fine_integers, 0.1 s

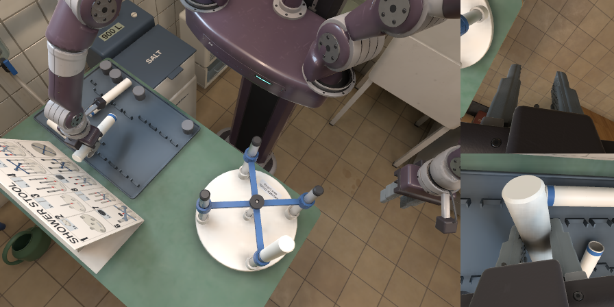R 489 -268 108, -6 -13 -99, 27 -96 11, 29. L 192 476 334, 0 0 -100, -38 93 0, 36. Base. Camera 617 243 968, -39 -18 -90, -60 79 10
48882,-26788,10846,29913,3986,-1165,2925,19167,47618,33443,-6083,30821,43,3642,0,0,0

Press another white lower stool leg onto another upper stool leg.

51176,-22479,12221,29653,5548,806,21,19156,47609,33454,-6082,30814,37,3642,-3,-4,1
